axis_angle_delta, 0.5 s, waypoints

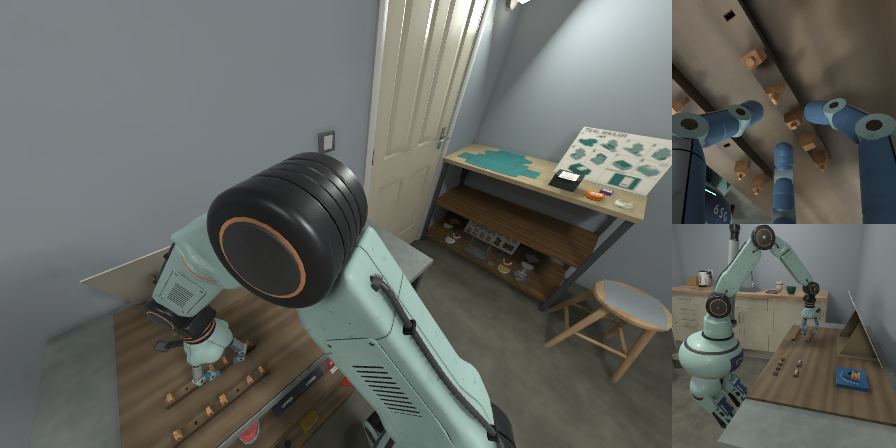R 392 219 47, -1 -1 -100, 50 -87 0, 40, tips 0 -28 146, 24 14 147, -24 14 146. Base. Camera 41 155 650, 60 -51 -61, -64 -77 0

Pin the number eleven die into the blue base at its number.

position: 0.0 -0.1 -0.8; rotation: 0.88 -0.37 0.30 0.2; gripper: 4.0; thumb: 0.0 0.1 0.0; index: 0.1 0.0 0.0; middle: 0.0 0.0 0.0
base: 0.0 0.0 0.0
